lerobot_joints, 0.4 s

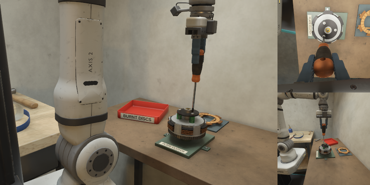R joints -1 -4 99 0 85 -106, 442 2 295, 0 -1 -100, 96 29 0, 31. Torso joints 392. Camera -158 -445 384, 61 75 -26, 78 -63 2
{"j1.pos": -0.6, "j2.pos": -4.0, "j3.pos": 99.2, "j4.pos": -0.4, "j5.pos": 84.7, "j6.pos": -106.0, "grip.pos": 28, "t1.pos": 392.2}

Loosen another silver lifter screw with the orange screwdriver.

{"j1.pos": -0.7, "j2.pos": -3.9, "j3.pos": 99.1, "j4.pos": -0.3, "j5.pos": 85.5, "j6.pos": -48.3, "grip.pos": 0, "t1.pos": 392.3}
